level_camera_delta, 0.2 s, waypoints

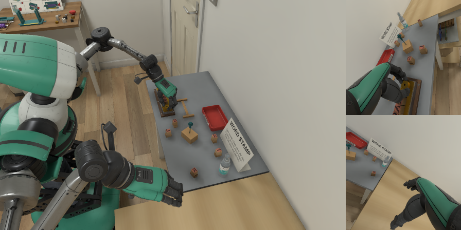R -54 539 242, 0 100 0, 100 0 10, 96, tips 15 -12 123, 21 106 124, 4 106 125, -13 107 122, -28 104 102. L -39 721 757, -2 100 1, -83 -2 56, 18, tips 16 -30 124, 24 -63 125, 6 -64 125, -10 -40 59, -21 -40 53. Camera 765, -1 72 69, 100 1 0

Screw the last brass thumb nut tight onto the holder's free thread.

R500500500500500500500 L500499499500476500501t500501500i500499500m500499500r500500502l500500501
